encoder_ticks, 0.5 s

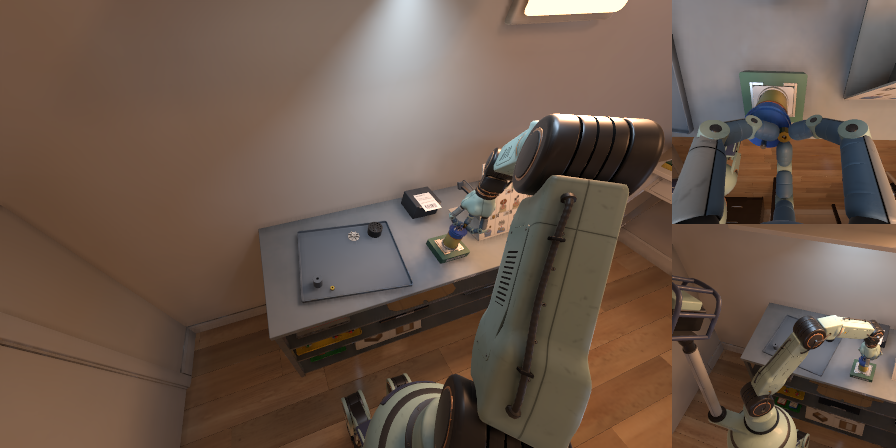R joints 43 37 84 7 53 72, 406 -391 931, 0 -1 -100, -48 -88 1, 13, tips 0 -15 131, 13 7 131, -12 8 131. Torso joints 268. Base. Camera 48 187 1515, 64 -20 -74, -30 -95 0
2536,2468,3003,2125,2648,2865,13,0,-15,131,13,7,131,-12,8,131,268,0,0,2048

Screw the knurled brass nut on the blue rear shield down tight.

2536,2469,3002,2125,2650,2889,0,0,-5,126,0,1,122,0,0,122,268,0,0,2048
